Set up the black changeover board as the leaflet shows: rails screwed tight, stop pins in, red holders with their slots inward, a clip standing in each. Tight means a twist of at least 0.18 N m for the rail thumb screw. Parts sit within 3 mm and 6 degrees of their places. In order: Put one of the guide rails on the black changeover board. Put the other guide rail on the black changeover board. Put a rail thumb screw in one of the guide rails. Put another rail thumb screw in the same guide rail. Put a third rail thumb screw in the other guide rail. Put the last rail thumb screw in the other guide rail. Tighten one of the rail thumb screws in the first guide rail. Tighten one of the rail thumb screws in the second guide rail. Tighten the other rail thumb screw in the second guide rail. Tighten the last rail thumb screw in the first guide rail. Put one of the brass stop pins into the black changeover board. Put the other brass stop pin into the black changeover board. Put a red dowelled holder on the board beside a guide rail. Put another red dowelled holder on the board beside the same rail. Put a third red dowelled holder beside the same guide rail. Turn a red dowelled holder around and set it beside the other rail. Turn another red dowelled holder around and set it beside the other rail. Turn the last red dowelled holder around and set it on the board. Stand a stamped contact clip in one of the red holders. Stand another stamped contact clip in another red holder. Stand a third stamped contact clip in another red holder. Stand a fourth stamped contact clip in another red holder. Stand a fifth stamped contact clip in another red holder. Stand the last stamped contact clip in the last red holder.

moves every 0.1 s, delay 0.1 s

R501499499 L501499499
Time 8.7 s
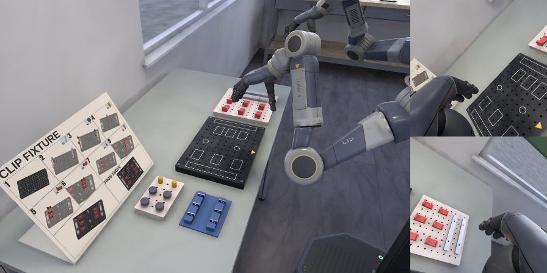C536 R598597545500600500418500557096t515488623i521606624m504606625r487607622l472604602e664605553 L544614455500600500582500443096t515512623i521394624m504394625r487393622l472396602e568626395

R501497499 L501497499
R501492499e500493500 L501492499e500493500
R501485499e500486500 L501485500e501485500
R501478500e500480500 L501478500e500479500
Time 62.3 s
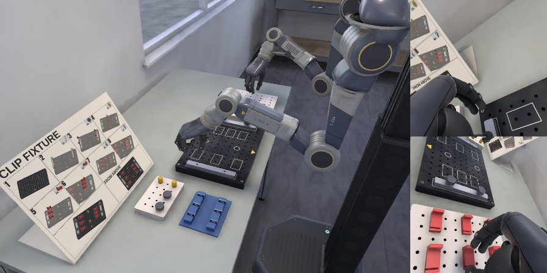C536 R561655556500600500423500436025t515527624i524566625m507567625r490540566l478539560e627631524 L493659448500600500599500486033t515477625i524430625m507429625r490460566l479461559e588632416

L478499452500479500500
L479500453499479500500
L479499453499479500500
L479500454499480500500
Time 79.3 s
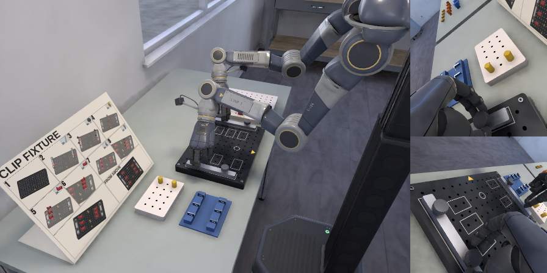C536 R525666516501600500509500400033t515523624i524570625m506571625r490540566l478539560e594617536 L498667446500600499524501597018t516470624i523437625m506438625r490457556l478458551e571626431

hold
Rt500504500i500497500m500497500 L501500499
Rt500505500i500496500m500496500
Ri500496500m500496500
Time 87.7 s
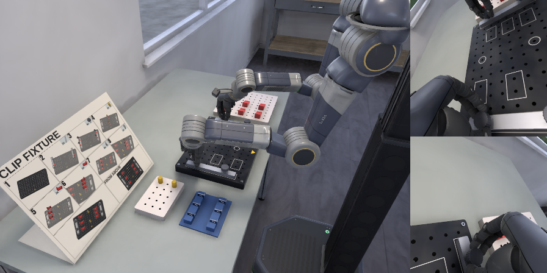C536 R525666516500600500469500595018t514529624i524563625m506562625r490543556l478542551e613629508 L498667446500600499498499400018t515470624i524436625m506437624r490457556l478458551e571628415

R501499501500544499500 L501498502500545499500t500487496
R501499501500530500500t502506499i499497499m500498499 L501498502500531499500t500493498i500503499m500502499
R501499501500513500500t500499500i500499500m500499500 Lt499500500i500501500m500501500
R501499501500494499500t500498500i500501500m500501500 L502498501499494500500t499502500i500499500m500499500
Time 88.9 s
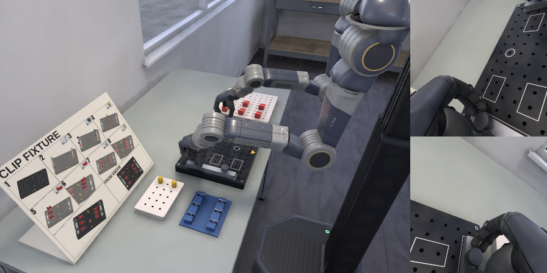C536 R525666516501600500411501546029t514525624i524569625m506568625r490541560l478540554e625632513 L498667446501600500569499428028t515475625i523432625m506432625r490459560l478460554e588632417

R500500500499454500500r500498503 L501500500500455501500r500500504l500499503
R500499500499456500500r500498504l501499504e498500513 L501500500500456501500m500499500r500500502l500500502
R500499500499457501500l500500502e491498518 L501500501499457500500r500500502
R501500502499457500500l500500501 L501500501499457500500r500500502
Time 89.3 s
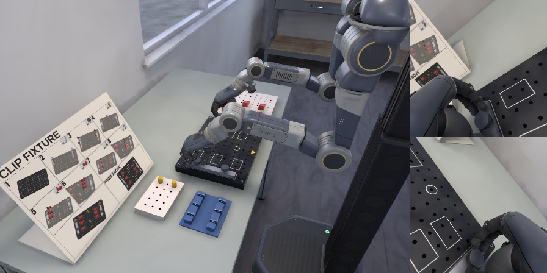C536 R525666516501600501402501480029t514525624i524569625m506568625r490539564l479539559e625632519 L498667445501600500599499487029t515475625i524431625m506431625r490459564l478460558e596632416

R501500500499455500500r500501501 L501500501499455500500r500500502l501500501
R500500500499452500500r500501501e468492524 L501500501499452500500l501500501
R500500500499449500500r500501501 L501500500499449500500r500501501
R501500501500447500500 L501500500499447500500l500501501
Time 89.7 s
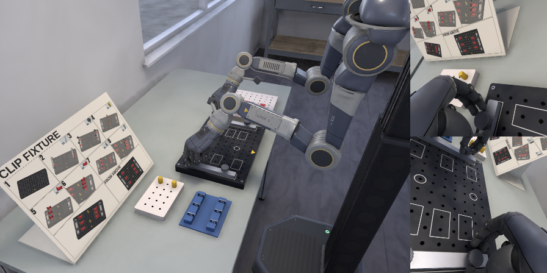C536 R525667516500600501432501426029t514525624i524569625m506568625r490540565l478539559e616630525 L498667446500600501588500548030t515475625i524431625m506431625r490459566l478460559e590632417

R501499500500448500500t501505500i500495500m500495500 L501499500499448500500t500494500i500505500m500504500
R501499500499454499500 L502499500499454499500
R502498500499465499500i500495500m500495500 L502499500500465499500t500494500i500505500m500504500l501500500
R502498499500482500500i500499500m500500499 L502498500500481499500t501498499i500501500m500499500
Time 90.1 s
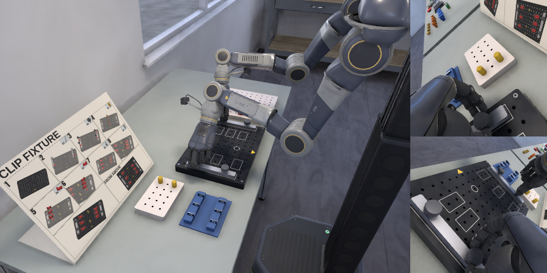C536 R525667516500600500499500400022t515528624i524565626m506564625r490540566l479539559e598620535 L498667446499600500534500594023t514472625i524435626m506434625r490460566l478461560e575628427

R502499499500495500500t500510497i499495498m500497498r500500498l500500499 Lt502492498i499503499m500502499r500500499l501500499
Rt501517494i498492497m499494497r500500497l501500497 L502499499t503484495i499507498m500506498r500500497l500500497
Rt501520493i498491497m499492497 Lt502479493i498510497m500509497l501500497
R501499499500505500500i499490497m500492497r500500497 L501499499500505500500t502479493r500500497
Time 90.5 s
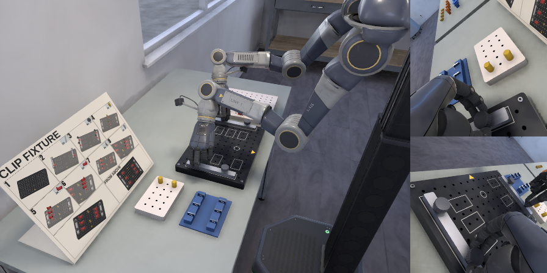C536 R525667516500600500509500400018t515530624i523564625m506563624r490540563l479539557e594618536 L499667446500600500524500597018t515470624i524436625m506437624r490460564l479461557e571627431

R501498499500519500500t502519494r500500497l501500498 L500499499500519500500i498511496m500507497r500500497l501499498
R501498499501534500500l500500498 L500499498500534500500t501484495i499509497m500505498l500500498
R501499499501546500500r500500497l500500498 L500499498500546500500t501486497i499508498m500504499r500500497l500500498
R501499499500552500500t503519494m499492497l500500498 L500499499500552500500t502484496m500505499r500500497l500500498
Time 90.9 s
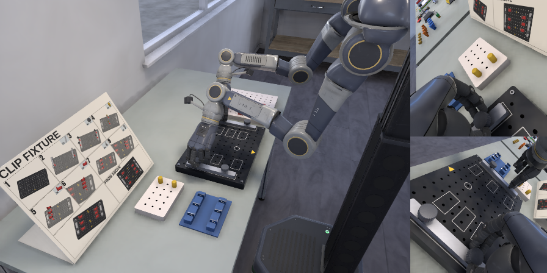C536 R525667516501600500463500407018t514530624i524563625m507563624r490540560l479539555e606625532 L498667446501600500566500576018t514470624i524437625m506437624r490460561l479461555e581630423

R501499500500553500500r500501497l500501498 L500499499500553500500t502482495i499508498m500505498l500499498
R500499500501551500500 L500500499501551501500r500499497l500499498
R500499500501548500500 L500499499501548501500t501486496i499507498m500505498l500499498
R500499500501545501500t504518494r500501499l500501498 L500499500500545501500t501488496m500503499
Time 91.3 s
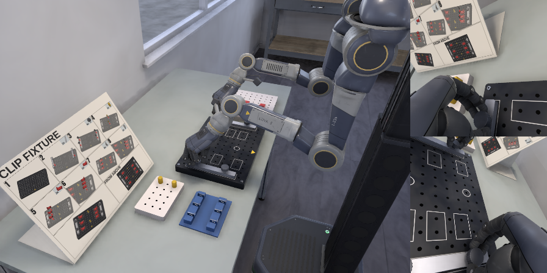C536 R525667516501600500408501460018t514530624i524563625m506563624r490541557l478540553e622631521 L498667446501600500600499508018t515470625i524436625m506437624r490460558l478459552e594632416

R500499500501543501500e516503482 L499499500500543501500t500489497i499506498r500499499l500499499
R500499500501543500500 L499499500501543500500t500490497
R500499500501544500500r500501499e500500488 L499499500501544500500r500498499
R500499501500546500500e492499486 L500499501501547500500t500489497
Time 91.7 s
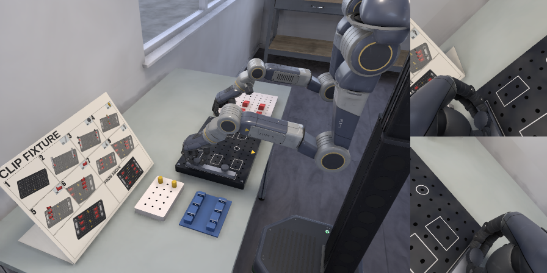C536 R525667516501600500403501525018t515530624i524563625m506562624r490542557l478541551e627632515 L498667446501600499584499445019t514470624i524436625m506437624r490459557l478458551e592632416

R501499500500549500500 L500499501501549500500t501487496
R501499500501552500500i498491497m500494498r499501499l500501500 L500499501500551500500i498506498
R500499500501553500500 L500499501500553500500t501486496
R500499501500554499500 L501499502501555500500t500485496i498507498m500504498
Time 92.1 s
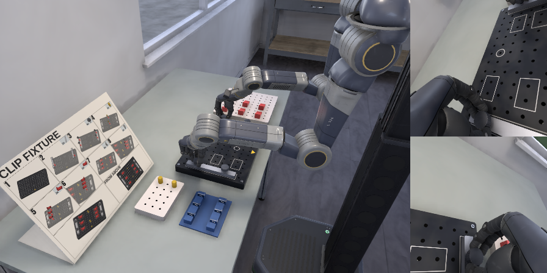C536 R525667516500600500440500580018t515530624i524563625m506562624r490542556l478542551e620631511 L498667446500600499531499405019t515470624i524436625m506437624r490458556l478458551e580630416

R501499501500554499500 L501499502501554499500t500484495i499508498m500505498
R501499501501549499500 L501498502500548499500t500483495i499509498
R501498501500540499500t502514496i499493498m500495498 L501498502500540499500t500486496i499507498
R501498501500524499500t501505499i500498500m500498500 L502498502500524500500t500495499i499503499m500502499
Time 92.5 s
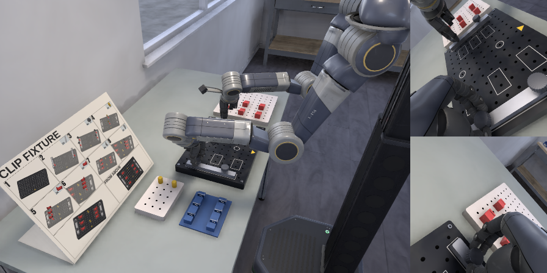C536 R525667516500600500511500599018t515530624i524563625m506562624r490543556l478542551e601624503 L498667446500600500457500410018t515470624i524436625m507437624r490458556l478458551e560623414

R501499501500506499500t500499500i500501500m500501500 L502498501499507500500t500501500i499499500m500499500
R502499501499486500500t501498500i500502500m500502500 L502498501499487500500t500502500i500498500m500498500
R502499502499470500500t501497500i500503500m500503500 L502499501500470500500t499503500i500497500m500497500
R501499502500458500500i500503500 L502499500500457499500t500503500i500497500m500497500
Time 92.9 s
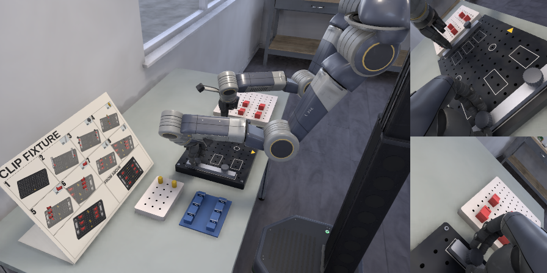C536 R525667516500600500509500600022t515527624i524565625m506564625r490543556l478542551e598623502 L498667446499600500459500409023t515473625i524434625m507436624r490458556l478458551e557621414

R501500501500450500500m500502500 L502499500500450499500t500502500i500498500
R502500500499446500500t500499500 L502500500500447500500t500502500r500501502l500501501
R502500500499446500500 L502500500499446500500t500501500m500499501r500501504l501502503
R501500501500448500500m500501500r500499502l500499501 L501500500499448500500m500498501l501502505
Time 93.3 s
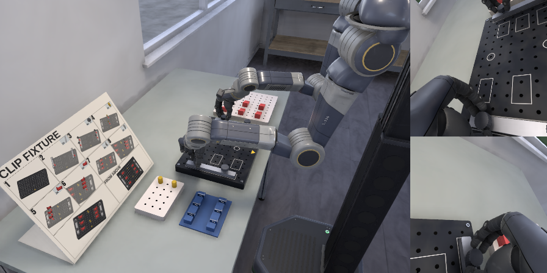C536 R525666516501600500438501578027t515525624i524567625m506567625r490543556l478542551e615630510 L498667446501600500534500406028t515475624i524432625m507433624r490458557l478459552e575629416

R500500501500450501500i500501500r500498506l501498505 L501500500500450501500r500501506l500500504
R500500500499452501500m500502500r500499504l501497505e515502509 L501500500500453501500i500499500l500500503
R500500500499455501500r501498504l501499504e504500512 L501500500500456501500r500501505
R500499501499457501500r500499505e495499514 L501500501499457500500r500500502l500500502
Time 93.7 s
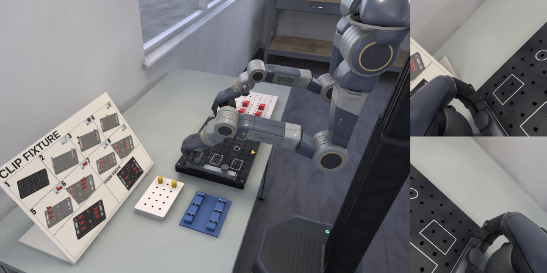C536 R525666516501600500401501514028t515525624i524568625m506568625r490541560l478540555e626632515 L498667446500600500589500454029t515475624i524431625m507431625r490460563l478460557e593632416

R500500500499457500500l500500502e487498517 L501500501499457500500r500500502
R501500500499456500500r500501503 L501500501499457500500l500500502
R501500501499454500500r500500502l500500502 L501500501500454500500
R501500500499451500500r500500501 L501500500500450500500l501501501
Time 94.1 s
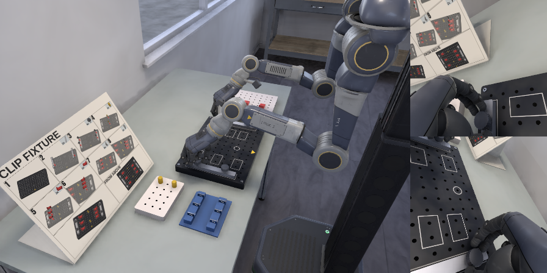C536 R525667516500600501413501450029t515525624i524568625m506569625r490540565l478540557e622631521 L498667446500600500598500519029t515475624i524431625m507431625r490460566l478460559e594632416

R501499500499448499500 L501500500499448500500
R501499500499447499500l501499501 L501499500499447499500t500499500i500501500m500501500
R501499500499451500500t500504500i500496500m500496500l501499501 L501499500499450499500t500494500i500505500m500505500
R501499500499457500500 L502499500499457499500
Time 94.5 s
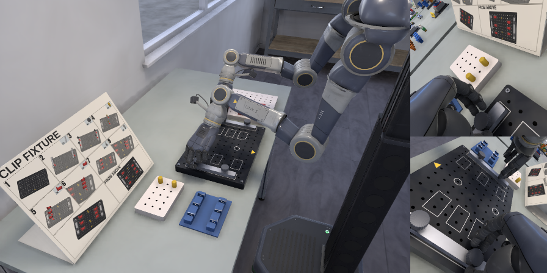C536 R525667516500600501483501402028t515525624i524568625m506568625r490540566l479539559e601622533 L498667446499600501548500588027t515474625i524432626m507433625r490460566l479461559e577629426

R501498500499471499500t500504500i500495500 L503499500499471499500t500498500i500505500m500505500
R502498500500488499500t500499500i500499500 L502499500500487499500t501495498i500501499m500501499r500500499
Rt500506498i499497499m500498499r500500499l500500499 Lt502487496i499504498m499504498r500500497l500500498
R502499499500500500500t501511497i499495498m500496499r500500497l501500497 Lt503480493i499507497m499507496
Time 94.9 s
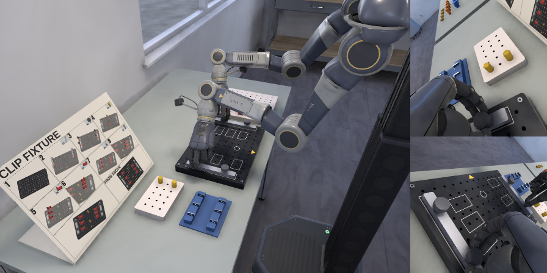C536 R525667516500600500509500400023t515527624i524565625m506565625r490540566l479539559e594618536 L498667446500600500524500597021t514472624i524436625m507436625r490460566l479461559e571627431

Rt501509498i499497499m500498499 Li498508498m499508497r500500497l501500497
R501499499500510500500t501509498i499496499m500497499r500500497l501501497 L501498499500510500500t502481494i498510497m500508497r500500497
R501499499500526500500t501511498i499495499m500496499r500500497l501500498 L500498498500526500500l501499497
R501499499500540500500t502513497i499493499l500500498 L500499498500540500500i499510497r500500497
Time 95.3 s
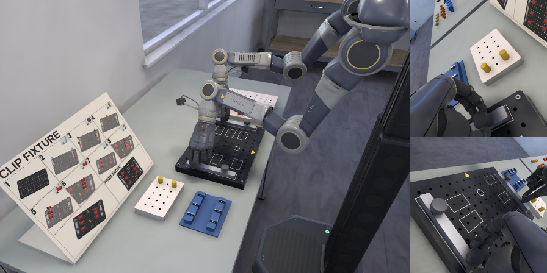C536 R525667516501600500491500400019t515529624i523564625m506563624r490540562l479540555e599621534 L498667446500600500541500591018t515470624i523436625m506437624r491460561l479461556e575628428

R501499499501549500500t502515496i499493498m500495498r500500497l500500498 L500499498500549500500l500500498
R500500499501552500500t502517494i499492497m500494497l500500498 L500499499500552501500r499500497l500500498
R500500500500552500500t503519494i499491497m500492497r500501497l500501498 L500499499501552501500
R500499500500550501500m500493497l500501498 L500499499501550500500
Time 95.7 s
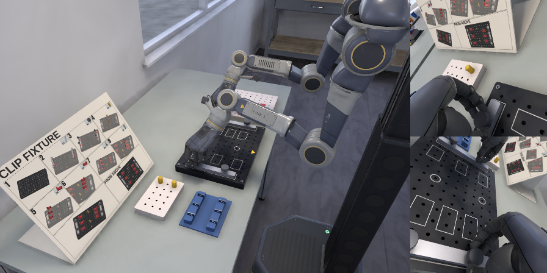C536 R525667516501600500424501435018t514530624i524563625m506563624r490540559l479540553e616630525 L498667446501600500593499537018t515470624i524436625m506438624r490460558l479460553e591632417

R500499500501547501500t503518494r500501498 L500498500500547501500t501481494r500499498l500499499
R500499500501544500500m499493497r500501498l500501499 L500498500500544501500
R500499500501543500500e513502486 L499499500501543501500
R500499500501543501500 L499498500501544500500t500481494r500498499l500499499
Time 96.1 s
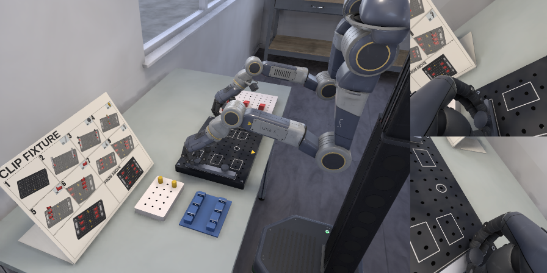C536 R525667516501600500400501490018t515530624i524563625m506563624r490541557l478541551e625632519 L498667446501600499597499477018t515470624i524436625m506437624r490459557l479459552e596632416

R500499500501545500500r499502499l500501499e497500488 L500498501501545500500
R500499501501547500500e486499485 L500499501501547500500
R500499500501550500500 L500498501501550500500
R500500500500553500500 L500498501501553500500
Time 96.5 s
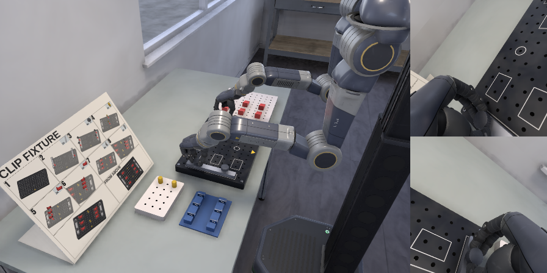C536 R525667516501600500417501556018t515530624i524563625m506563624r490543556l478542551e625632513 L498667446500600499560499420018t514470624i524436625m506437624r490458556l478458551e588632417

R500499501500554500500 L500498502501554500500
R500499501501555499500 L500498502500555499500
R501499501501553499500 L501498502500552499500
R501499501500546499500 L501498502501545499500
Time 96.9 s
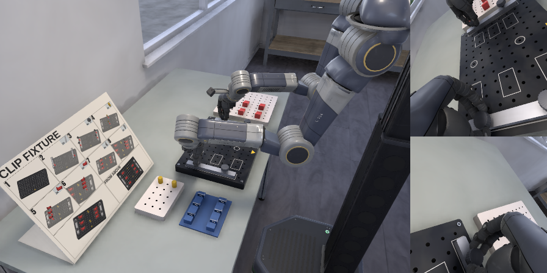C536 R525667516500600500494500600018t514530624i524563625m505563624r490543556l478542550e604626505 L498667446499600499473499404018t514470624i524436625m506437624r490458556l478458551e562624415

R502499501500534499500t503512497i499495499m500496499 L501498502500534499500t500489497i499506499m500504499
R502499501500517499500t501502500i500499500m500499500 L502498502500517500500t500498500i500501500m500501500
R502499501499498499500t500499500i500501500m500501500 L502498501500499500500t500501500i500499500m500499500
R502499501499479499500t500498500i500503500m500502500 L502498501500480499500t499502500i500498500m500497500
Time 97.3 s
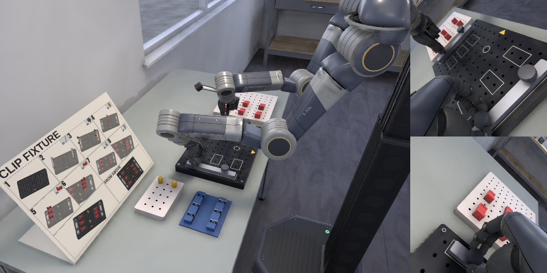C536 R525667516500600500521500598020t513528624i524563625m505563624r490543556l478542550e597622502 L498667446499600500448499415021t515471624i524435625m506437625r490458556l478458551e555620415

R502500501499465500500t500497500i500503500m500503500 L501498501500464500500t500503500i500497500m500497500
R502500501500454500500 L502499500500453500500
R502500501500448500500m500501500 L502499500500448500500i500499500
R501499501499446500500 L502499500500447500500m500498500r500502502l500501501
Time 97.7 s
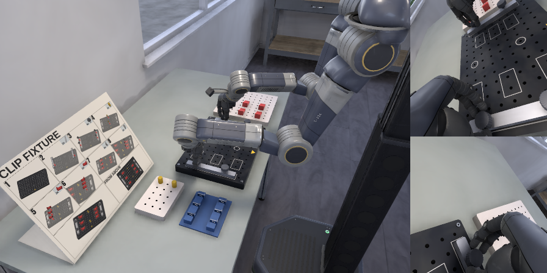C536 R525667516501600500466500594026t513526624i524566625m505566624r490543556l478542550e608628507 L498667446500600499502499400026t515474624i524433625m506434625r490458556l478458551e567626415

R501499500499447500500t501499500i500502500m500501500r500498504l501498504 L501500500500447500500t500501500i500499500r500502506l500501503
R500500500500449501500m501502501r500499504l501497504 L501500500500449500500m500498500l501503504
R500500500500451501500i499502500r500498507l500499504 L501500500500451501500l501501505
R500500501499454501500t501500500l500499502e510501510 L501500500500454501500r500500502
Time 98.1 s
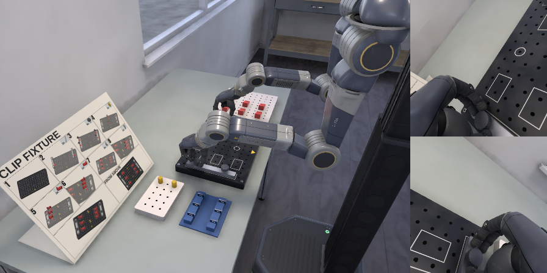C536 R525667516501600501409501541028t514525624i524568625m506567625r490541559l479540554e624632513 L498667446501600500573499431028t515475624i524432625m506432625r490460561l479461555e587632417

R500500500499456501500m500501500r500500504l500500502e500499514 L501500501500456500500r500500502l500500503
R501500500499457500500r500500502e492498516 L501500501499457500500r500500502
R500500500499457500500r500500502l501500502 L501500501499457500500r500500502l500500502
R500500501499456500500r500500502 L501500501500456500500r500500502
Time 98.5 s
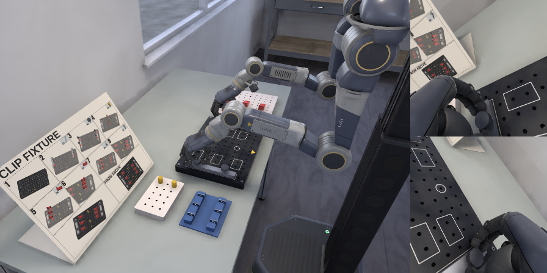C536 R525667516501600501403501475029t515525624i523569625m506569625r490541564l478540556e625632518 L498667446500600500600499492028t515475624i524432625m506431625r490460564l479461558e596632416

R501500500499452500500r500500502l501500502 L501500501500453500500
R501499500499449500500l500500502 L501500500499450500500
R500499500499448499500 L501500500499447500500
R500499500499448499500t500504500i500496500m500496500 L501500500499447499500t500496500i499504500m500504500
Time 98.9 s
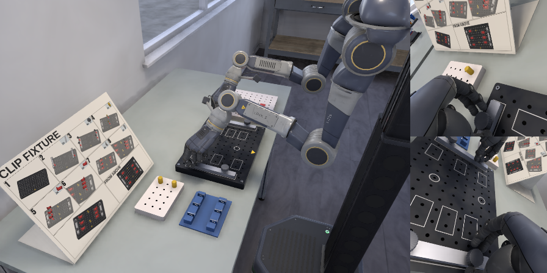C536 R525667516500600501445501416029t515525624i523569625m506569625r490540566l479539559e613628526 L498667446499600501579500561028t515475624i524432625m506431625r490460565l479461559e588632419

R501499500499453500500i500495500 L502499500499453499500t500495500i499505500e460487524
R502498500499461500500t500504500i500495500m500495500 L502498500500461499500i500505500m500504500
R502498500500478499500t500501500i500500499m500500499 L502499499500477499500t501498500i500501500m500499500
R501498499500493499500t501508498i500497499m500498499r500500498l501500499 Lt502491498i500502499m500502499r500500499l500500499
